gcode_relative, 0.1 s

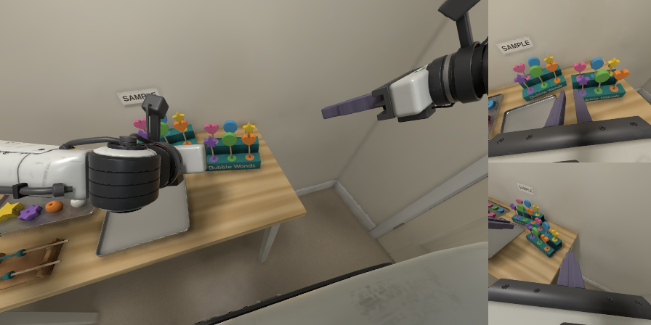R 429 -293 239, 71 28 -65, 37 -93 0, 0. L 487 38 141, 78 -15 -61, -18 -98 1, 20. Base. Camera 146 -20 445, 65 -17 -74, -25 -97 0

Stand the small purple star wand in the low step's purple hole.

T1 G91 G1 X0.0 Y0.0 Z0.0 A0.0 B0.0 C0.0 S0.4
T2 G91 G1 X-1.5 Y12.0 Z10.6 A0.7 B3.8 C-0.1 S20.1
